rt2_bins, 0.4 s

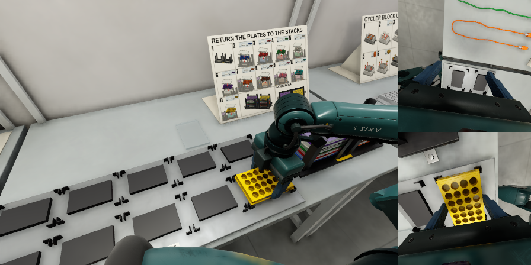R 312 -271 28, -1 0 -100, -100 -5 1, 80. L 290 436 164, -2 1 -100, 100 0 -2, 104. Base. Head -18 43. Camera 108 -26 443, 70 -23 -68, -31 -95 0

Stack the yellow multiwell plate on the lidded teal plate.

0 129 121 172 128 128 128 93 128 128 128 128 128 128 14 128 128 128 128 128
